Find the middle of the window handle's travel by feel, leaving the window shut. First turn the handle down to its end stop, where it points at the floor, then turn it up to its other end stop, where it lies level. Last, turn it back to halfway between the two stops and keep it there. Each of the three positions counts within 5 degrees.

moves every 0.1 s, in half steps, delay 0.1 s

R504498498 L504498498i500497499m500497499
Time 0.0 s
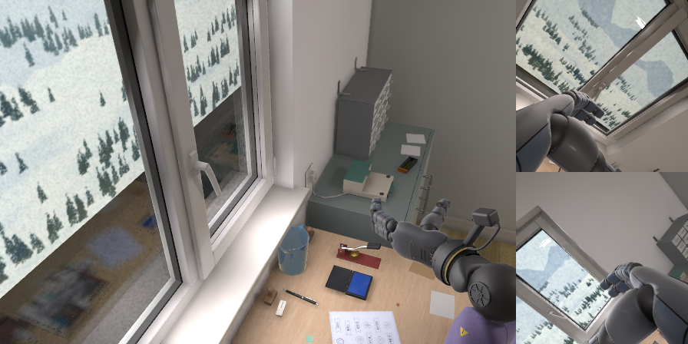C535 R668633478407508465465504594082t517489604i526592607m507592607e758688494 L555617388525511596595479478083t517511604i526408607m507408607e559681324

Li500485495m500485495
Li500483494m500483494
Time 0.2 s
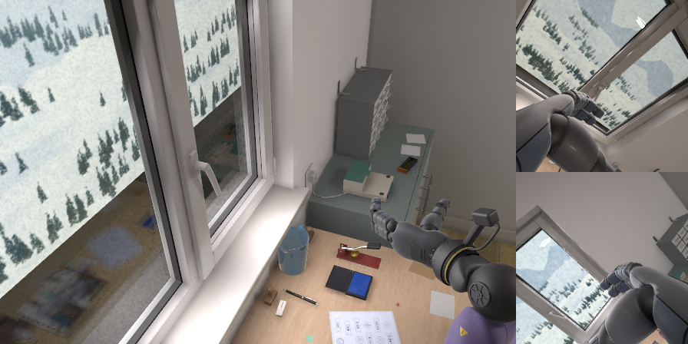C535 R668633478407508465465504594082t517489604i526592607m507592607e758688494 L555617388525511596595479478083t517511604i526407606m507407606e559681325

Li500484493m500484493
Li500484491m500484491
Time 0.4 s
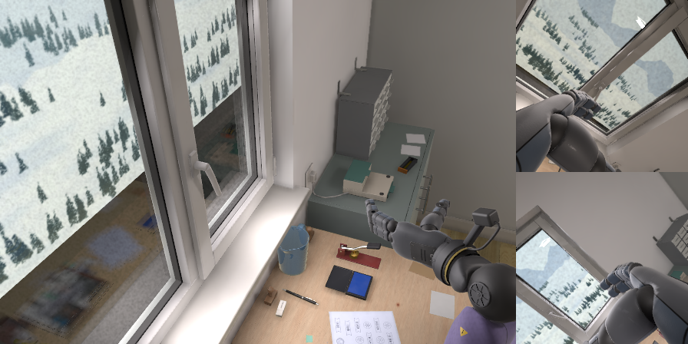C535 R668633478407508465465504594082t517489604i526592607m507592607e758688494 L555617388525511596595479478083t517511604i526394602m507394602e559681325

Li500485490m500485490
Li500488491m500488491
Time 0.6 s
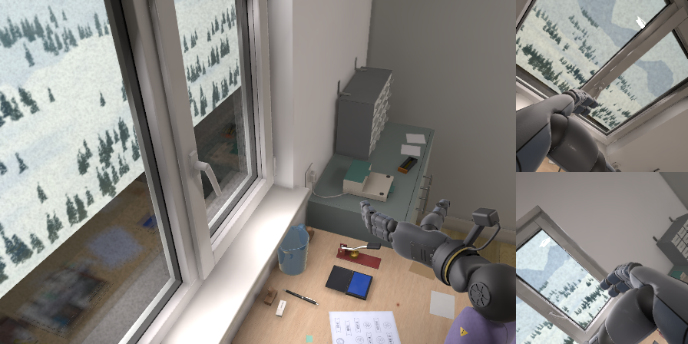C535 R668633478407508465465504594082t517489604i526592607m507592607e758688494 L555617388525511596595479478083t517511604i526386597m507386597e559681325

Li500491493m500491493
Li500494495m500494495
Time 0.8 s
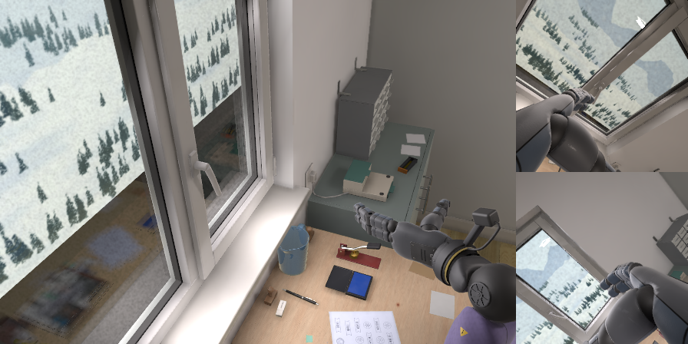C535 R668633478407508465465504594082t517489604i526592607m507592607e758688494 L555617388525511596595479478083t517511604i526378592m507378592e559681325

Li500495496m500495496
Li500495495m500495495
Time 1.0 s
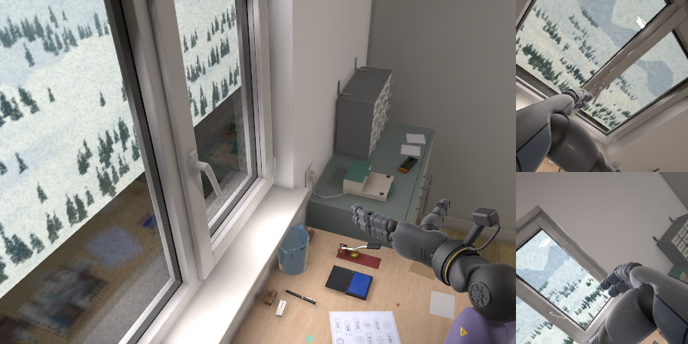C535 R668633478407508465465504594082t517489604i526592607m507592607e758688494 L555617388525511596595479478083t517511604i526374589m507374589e559681325

hold
Li500498498m500498498
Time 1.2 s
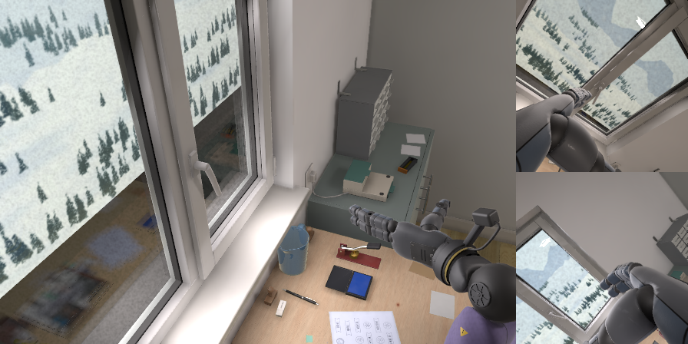C535 R668633478407508465465504594082t517489604i526592607m507592607e758688494 L555617388525511596595479478083t517511604i526371586m507371586e559681325

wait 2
L504496498
L506494498
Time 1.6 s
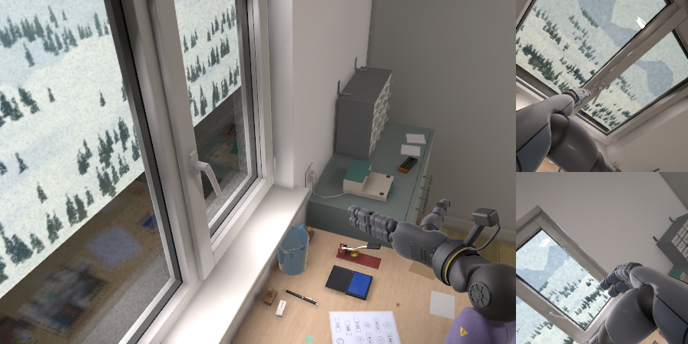C535 R668633478407508465465504594082t517489604i526592607m507592607e758688494 L555617388525511596595479478083t517511604i526370585m507370585e559681325

hold
hold
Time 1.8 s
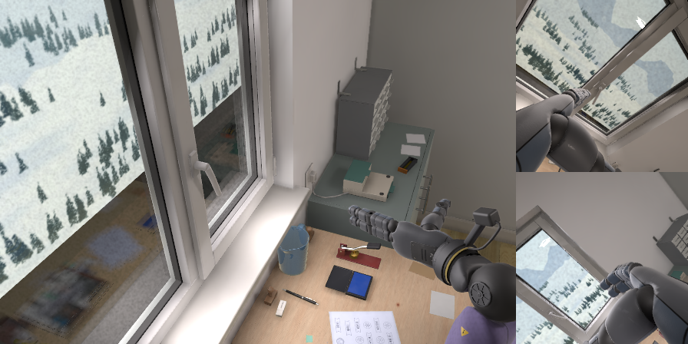C535 R668633478407508465465504594082t517489604i526592607m507592607e758688494 L555617388525511596595479478083t517511604i526370585m507370585e560681324

L504498498
hold
L502498500
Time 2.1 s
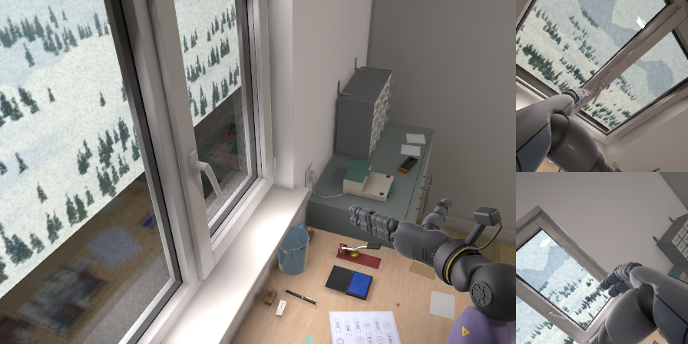C535 R668633478407508465465504594082t517489604i526592607m507592607e758688494 L555617388525511596595479478083t517511604i526370585m507370585e560681324

L497504510500498502500
L490514527502496502500
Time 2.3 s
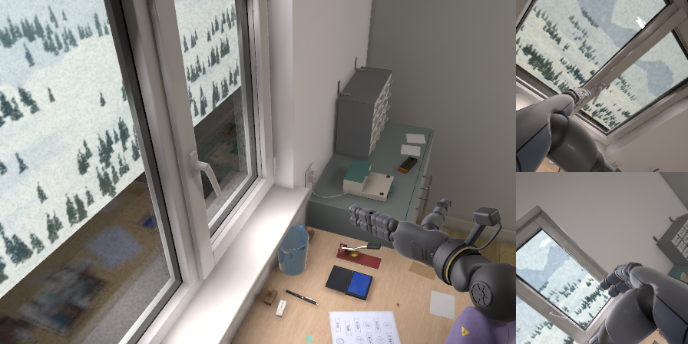C535 R668633478407508465465504594082t517489604i526592607m507592607e758688494 L555617388524511596595479478083t517511604i526370585m507370585e560681324

L481526545502494502500
R502498500 L474534560502494504500
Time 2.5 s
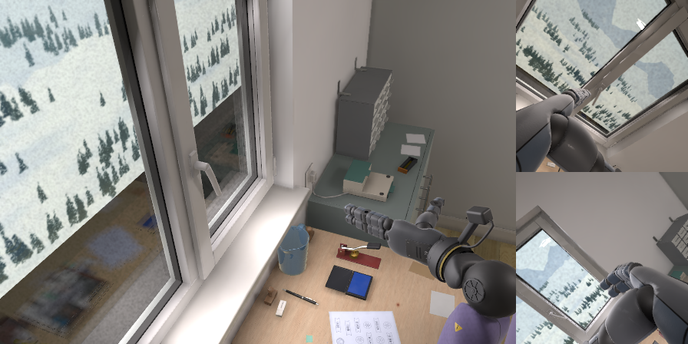C535 R668633477407508465465504594082t517489604i526592607m507592607e758688494 L553619392523510597596480480083t517511604i526370585m507370585e558682327

L469540570502492506500
L463544579502490506500
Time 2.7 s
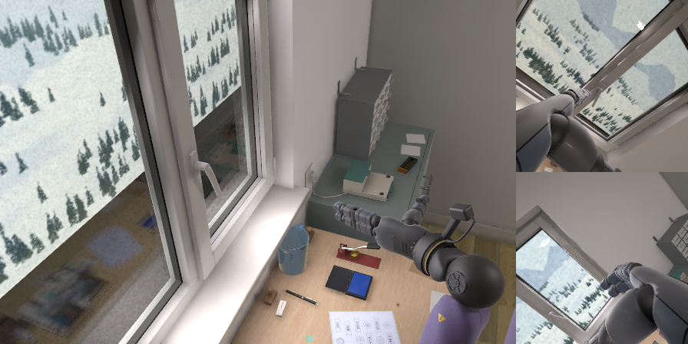C535 R668633478407508465465504594082t517489604i526592607m507592607e758688494 L550624400520510597597482482083t517511604i526370585m507370585e555687332

L461544581502488506500
L461544579504488506500
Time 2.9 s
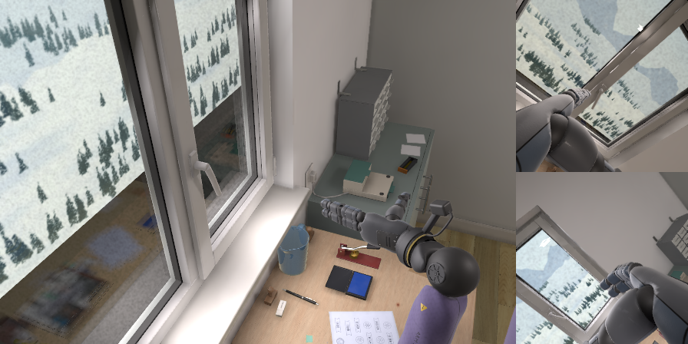C535 R668633478407508465465504594082t517489604i526592607m507592607e758688494 L545629409516510598598484486083t517511604i526370585m507370585e553692339

L459544579504488506500
L455542581502488506500
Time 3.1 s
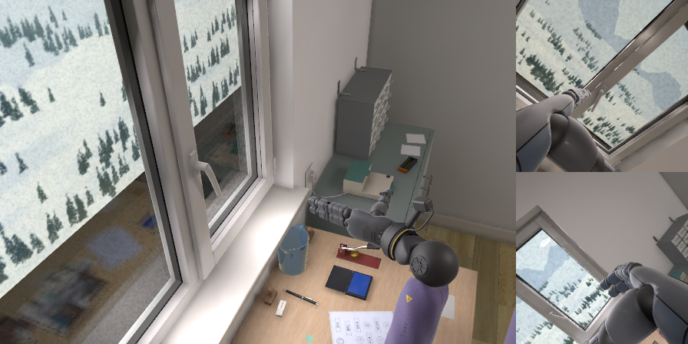C535 R668633478407508465465504594082t517489604i526592607m507592607e758688494 L540634418511508599599486490083t517511604i526370585m507370585e552697343

L455542581502488506500
L455542577504488506500
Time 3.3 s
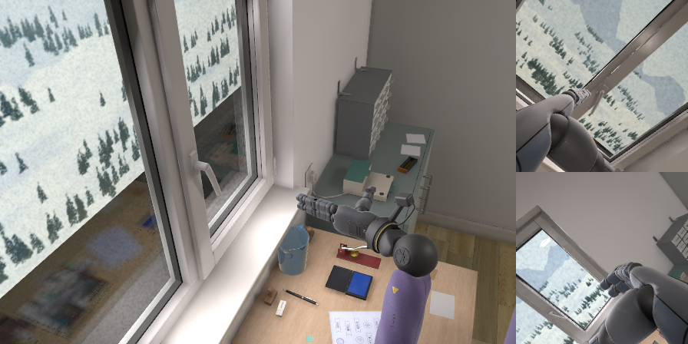C535 R668633478407508465465504594082t517489604i526592607m507592607e758688494 L535639427506508599599489494083t517511604i526370585m507370585e552700346

L451542577504488506500
L449540578504488506500
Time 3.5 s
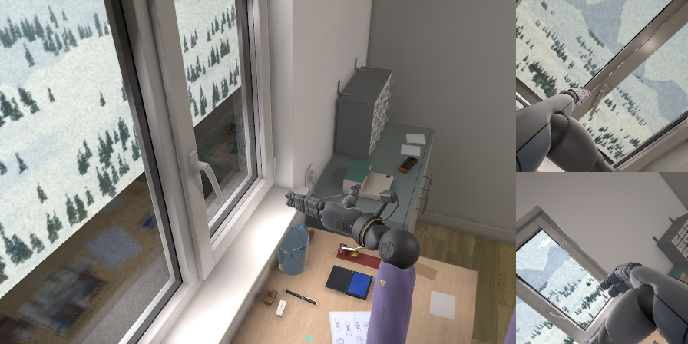C535 R668633478407508465465504594082t517489604i526592607m507592607e758688494 L530644436502507600600491499083t517511604i526370585m507370585e551702350

L447536578504488506500
L447536576504488506500
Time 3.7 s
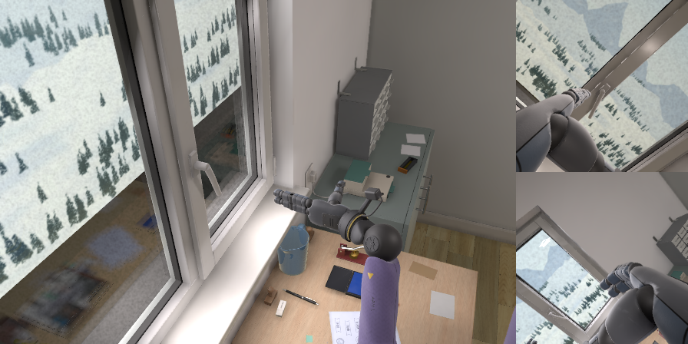C535 R668633478407508465465504594082t517489604i526592607m507592607e758688494 L523649445498505600600493503083t517511604i526370585m507370585e551705355

L445536574505486508500
L443536574505486508500
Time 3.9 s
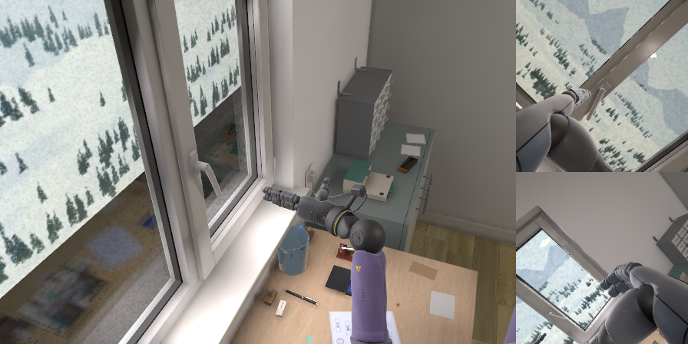C535 R668633478407508465465504594082t517489604i526592607m507592607e758688494 L517653454493504600600496507083t517511604i526370585m507370585e552708362

L444532570504486506500e512514567
L446530566502488506500
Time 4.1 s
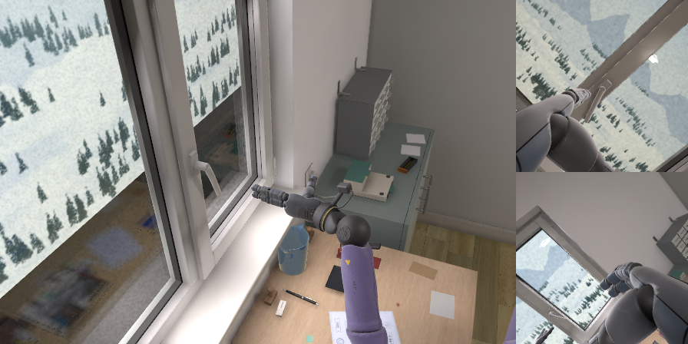C535 R668633478407508465465504594082t517489604i526592607m507592607e758688494 L510658462488502599599498512083t517511604i526370585m507370585e553711370

L453524553502490506500
L463518541504492504500
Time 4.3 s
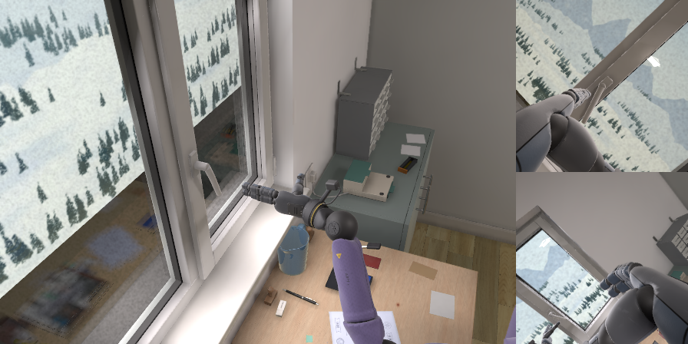C535 R668633478407508465465504594082t517489604i526592607m507592607e758687494 L504661470484501599599501516083t517511604i526370585m507370585e554712377

L474510528502494502500
L485504517500494502500
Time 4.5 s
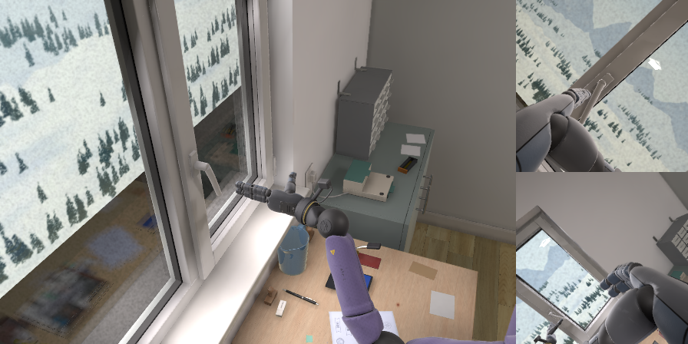C535 R668633478407508465465504594082t517489604i526592607m507592607e758687494 L500663474481499598598502519083t517511604i526370585m507370585e556713382

L494500506
L500498500
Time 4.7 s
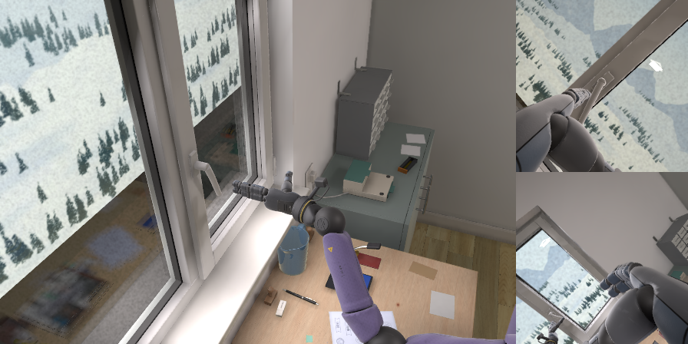C535 R668633478407508465465504594082t517489604i526592607m507592607e758687494 L499663476479499598598503521083t517511604i526370585m507370585e557712385

hold
hold
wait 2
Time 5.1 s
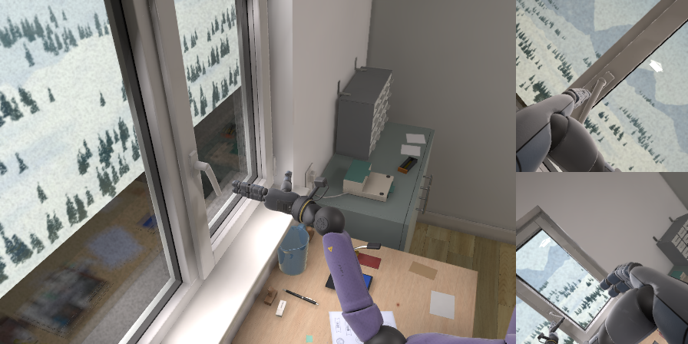C535 R668633478407508465465504594082t517489604i526592607m507592607e758687494 L499664476479499598598502521083t517511604i526370585m507370585e557712385

L502496496
L500496496
hold
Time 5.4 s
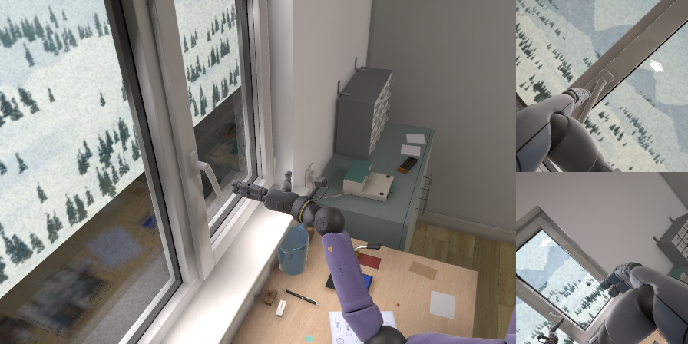C535 R668633478407508465465504594082t517489604i526592607m507592607e758687494 L498663476479499598598502521083t517511604i526370585m507370585e557712385

hold
hold
L503502512
